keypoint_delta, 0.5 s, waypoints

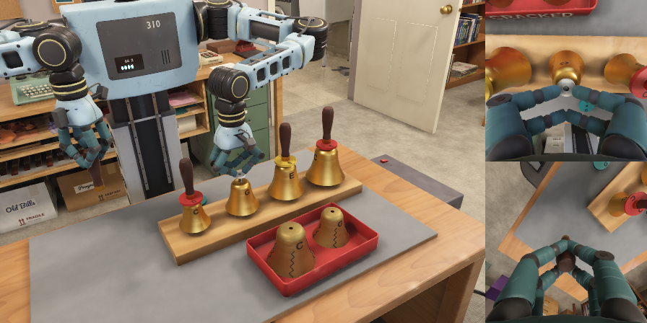R -334 350 670, 0 100 0, 94 0 -33, 0, tips 20 -3 129, 19 6 130, -19 4 130, -19 -5 130. L -45 462 758, 0 100 0, -89 0 -47, 12, tips 19 14 109, 19 -14 109, -19 -6 107, -19 6 108. Base. Camera 599, -3 49 87, 100 6 0

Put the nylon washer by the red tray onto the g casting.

R500500500496500502505500499t499529478i500458460m500459461r500542461 L500515500511501506489501494t500495497i500510493m500505497r500495497 B500500500
